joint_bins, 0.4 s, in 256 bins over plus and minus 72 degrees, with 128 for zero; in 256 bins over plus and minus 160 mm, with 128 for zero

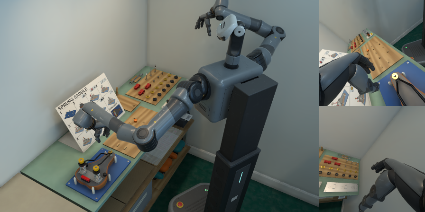R joints 61 87 -32 123 80 -85 53, 550 -254 501, 0 0 -100, 100 0 0, 96, tips 17 -13 122, 29 106 123, 6 107 125, -18 107 121. L joints -26 63 25 93 103 -84 -80, 339 551 149, -1 0 -100, -45 89 1, 38, tips 17 -20 124, 26 -74 125, 6 -75 124, -13 -40 66. Torso joints 758. Base. Camera -789 953 1287, 65 -44 -62, -54 -84 3

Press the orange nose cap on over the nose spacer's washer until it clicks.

128 128 128 128 128 128 128 255 128 128 128 128 128 128 128 128 128 128 128 128 151 127 101 133 122 125 123 68 128 124 128 128 132 128 128 131 128 128 128 127 128 128 128 128
